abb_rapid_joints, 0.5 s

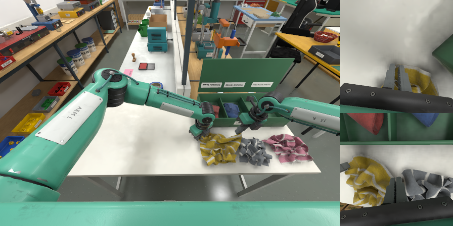R joints 84 71 -102 113 -90 66 30, 494 -348 77, 0 21 -98, 18 -96 -21, 2. L joints 87 -6 -114 83 88 -65 -57, 496 -156 14, 2 -2 -100, 55 -84 3, 8. Torso joints 693. Base. Head 0 49. Camera 133 -3 631, 66 0 -75, 0 -100 0
T_ROB_R: MoveAbsJ [84.0,70.8,-101.8,113.0,-89.6,66.5,30.3], vmax, fine, tool0;
T_ROB_R: g_MoveTo 1.9;
T_ROB_L: MoveAbsJ [86.6,-6.0,-113.6,82.6,88.1,-65.1,-57.0], vmax, fine, tool0;
T_ROB_L: g_MoveTo 7.8;
Set_torso [693.1];
Set_base [0.0,0.0,0.0];
Set_head [-0.1,48.6];

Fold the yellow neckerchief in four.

T_ROB_R: MoveAbsJ [84.0,70.8,-101.7,113.0,-89.6,66.5,30.3], vmax, fine, tool0;
T_ROB_R: g_MoveTo 4.4;
T_ROB_L: MoveAbsJ [86.6,-6.1,-113.5,82.4,88.1,-65.2,-56.9], vmax, fine, tool0;
T_ROB_L: g_MoveTo 6.0;
Set_base [0.0,-0.2,0.0];
